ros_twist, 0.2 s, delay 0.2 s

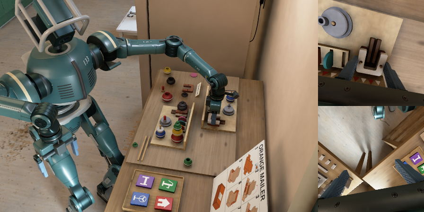R 392 -278 261, 0 0 -100, 0 100 0, 110. L 528 434 56, 0 0 -100, 50 -87 0, 59. Base. Camera 1112 -556 1088, -52 55 -65, 74 68 -2

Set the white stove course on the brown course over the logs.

right_twist: {linear: {x: 0.000, y: 0.000, z: 0.000}, angular: {x: 0.00, y: 0.00, z: 0.00}}
right_gripper: {position: 0.110}
left_twist: {linear: {x: 0.000, y: 0.000, z: 0.000}, angular: {x: 0.00, y: 0.00, z: 0.00}}
left_gripper: {position: 0.054}
cmd_vel: {linear: {x: 0.000, y: 0.000}, angular: {z: 0.00}}
